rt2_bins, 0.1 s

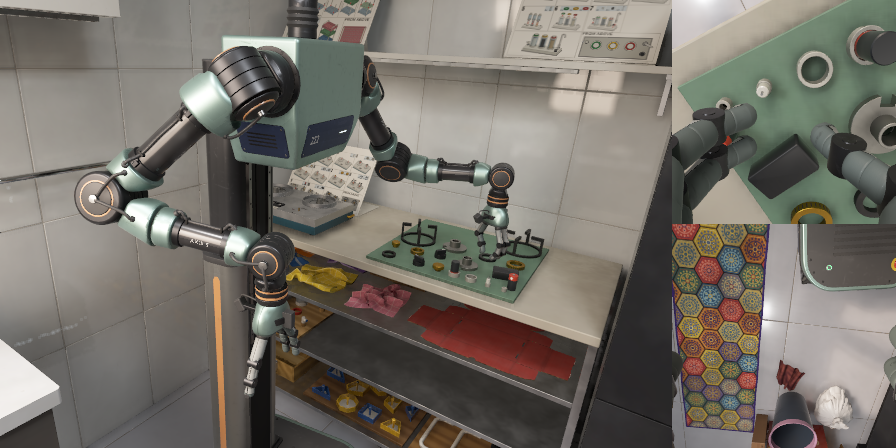R 152 -276 868, 0 0 -100, 0 100 0, 126, tips 0 -75 146, 12 74 147, -12 74 147. L 451 472 899, 0 0 -100, -79 61 0, 34, tips 0 26 146, 12 -25 147, -12 -25 147. Base. Camera 563 -926 1446, -38 86 -34, 90 42 5

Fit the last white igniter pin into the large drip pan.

0 128 128 128 128 128 128 0 128 128 128 128 128 128 128 128 128 131 125 119 128 128 118 186 128 128 128 128 128 128 128 128 128 128 128 128
